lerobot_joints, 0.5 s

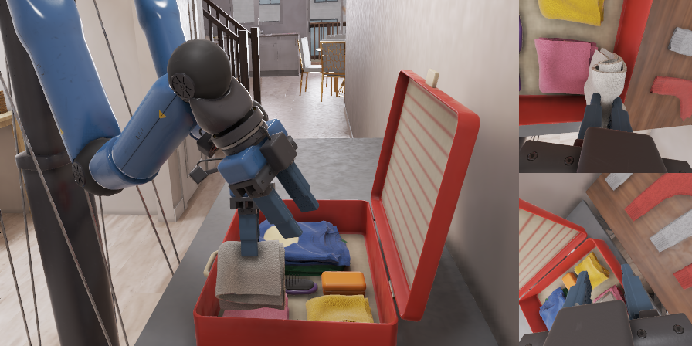R joints 29 19 110 24 -106 4, 557 -383 320, 48 17 -86, -29 -90 -34, 42. L joints -48 29 73 8 -86 56, 446 -242 187, 7 -30 -95, 11 -95 30, 14. Torso joints 810. Base. Camera 659 -941 574, -25 91 -32, 97 25 -4
{"right_j1.pos": 29.1, "right_j2.pos": 19.0, "right_j3.pos": 109.7, "right_j4.pos": 23.5, "right_j5.pos": -106.3, "right_j6.pos": 3.9, "right_grip.pos": 45, "left_j1.pos": -48.3, "left_j2.pos": 28.7, "left_j3.pos": 72.7, "left_j4.pos": 8.2, "left_j5.pos": -85.6, "left_j6.pos": 56.0, "left_grip.pos": 15, "t1.pos": 809.7, "forward.pos": 0.0, "left.pos": 0.0, "turn_left.pos": 0.0}

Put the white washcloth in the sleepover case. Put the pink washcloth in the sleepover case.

{"right_j1.pos": 29.3, "right_j2.pos": 19.3, "right_j3.pos": 109.4, "right_j4.pos": 23.8, "right_j5.pos": -106.3, "right_j6.pos": 4.4, "right_grip.pos": 45, "left_j1.pos": -48.0, "left_j2.pos": 28.7, "left_j3.pos": 68.9, "left_j4.pos": 10.5, "left_j5.pos": -80.3, "left_j6.pos": 55.1, "left_grip.pos": 9, "t1.pos": 809.8, "forward.pos": 0.0, "left.pos": -0.2, "turn_left.pos": 0.0}
